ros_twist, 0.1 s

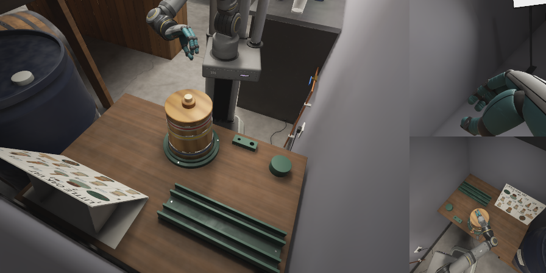R 522 -84 1201, 68 50 -53, 38 38 84, 19, tips 13 24 104, 20 55 105, 5 55 105. Base. Camera 1113 24 1557, -62 -7 -78, -13 99 2

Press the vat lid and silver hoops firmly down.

twist: {linear: {x: -0.079, y: -0.120, z: -0.102}, angular: {x: -0.30, y: 0.54, z: -0.08}}
gripper: {position: 0.019}
thumb: {thumb_x: 0.000, thumb_y: 0.000, thumb_z: 0.000}
index: {index_x: 0.000, index_y: 0.000, index_z: 0.000}
middle: {middle_x: 0.000, middle_y: 0.000, middle_z: 0.000}
cmd_vel: {linear: {x: 0.000, y: 0.000}, angular: {z: 0.00}}
